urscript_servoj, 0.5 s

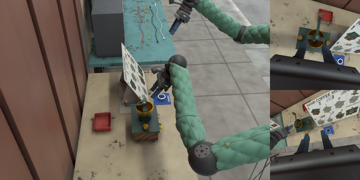R joints 25 56 2 122 -108 96 29, 687 -462 490, 49 27 -83, 12 -96 -24, 36. L joints 68 12 -80 100 -144 96 86, 776 -165 299, 54 4 -84, 10 -100 1, 45. Torso joints 844. Camera 748 927 1220, 8 -77 -64, -100 -9 -3
servoj([0.4285, 0.9768, 0.0409, 2.1229, -1.8813, 1.6817, 0.5006]) # right
rq_move(172) # right
servoj([1.1896, 0.2151, -1.3941, 1.7476, -2.5065, 1.6773, 1.4991]) # left
rq_move(152) # left
set_torso([0.844])

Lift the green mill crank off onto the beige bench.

servoj([0.5461, 0.9950, -0.1739, 2.0731, -1.9037, 1.7376, 0.6411]) # right
servoj([1.1617, 0.1824, -1.4279, 1.6232, -2.5434, 1.6036, 1.4873]) # left
